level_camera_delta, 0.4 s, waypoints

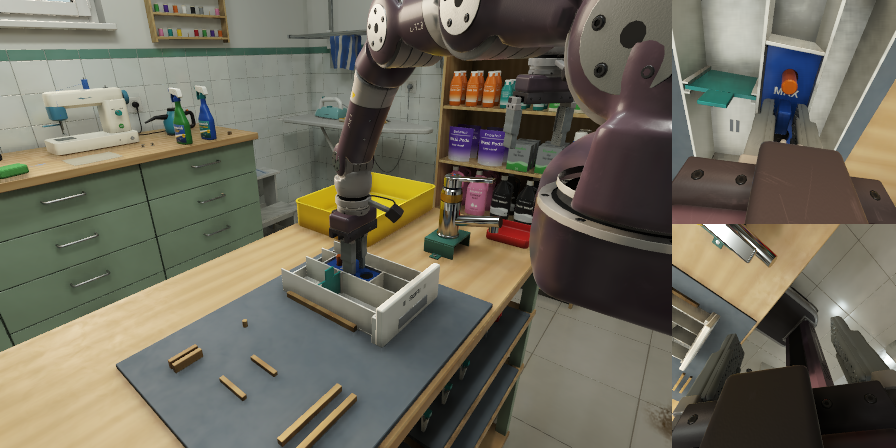R 391 166 772, -1 100 1, 99 1 15, 94. L 27 401 705, 0 100 0, 66 0 75, 22. Base. Camera 473, -1 40 92, 100 3 0

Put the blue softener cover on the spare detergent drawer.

R500500500 L500485499500500500500 B500500500
